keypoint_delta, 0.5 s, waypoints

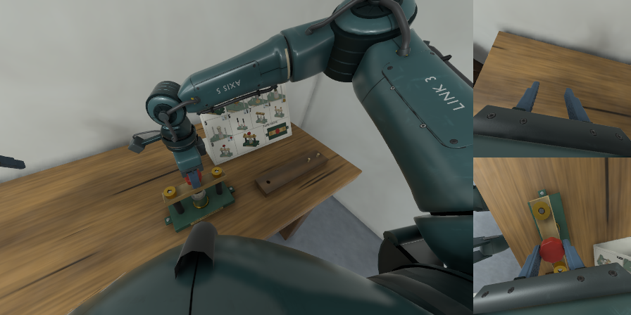R -118 342 257, 0 100 0, -46 0 89, 42. L -566 292 242, -29 81 51, 86 -1 50, 50. Base. Head -11 46. Camera 499, 0 72 69, 100 0 0

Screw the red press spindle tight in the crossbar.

R499500501506500490494500509 L500500500 B500500500 E500500
